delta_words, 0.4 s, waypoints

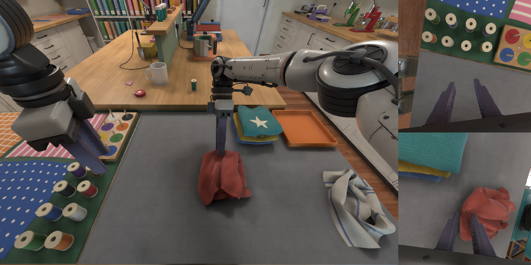R 72 402 312, 0 84 -54, 1 -54 -84, 26. L -227 286 193, 0 100 0, -36 0 93, 41. Base. Head 0 46. Camera 1257, 0 72 70, 100 0 0

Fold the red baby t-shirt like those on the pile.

R left 1 up 6 away 20 tipaway 6 B500500500 E500501
